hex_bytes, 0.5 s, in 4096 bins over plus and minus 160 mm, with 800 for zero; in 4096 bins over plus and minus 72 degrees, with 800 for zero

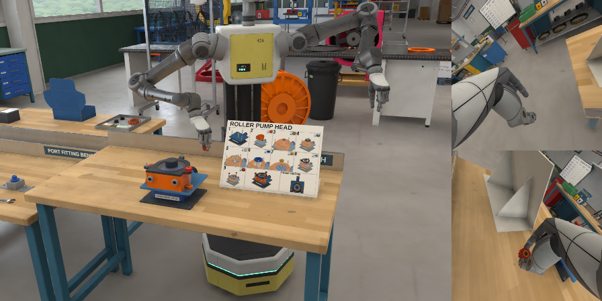R -111 672 1826, 0 100 1, 47 0 -88, 12, tips 16 32 134, 17 71 135, 7 49 68, -11 47 60. L 657 479 1771, -1 100 0, -18 0 98, 24, tips 14 -23 134, 16 -79 135, 7 -47 80, -11 -44 72. Base. Camera 1638, -1 35 93, 100 2 0

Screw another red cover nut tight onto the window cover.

35DA3C5247F7800997FFF8008008008008008008008008008008008008047FC800800800800C45800800800800800800800800800800800800800800800
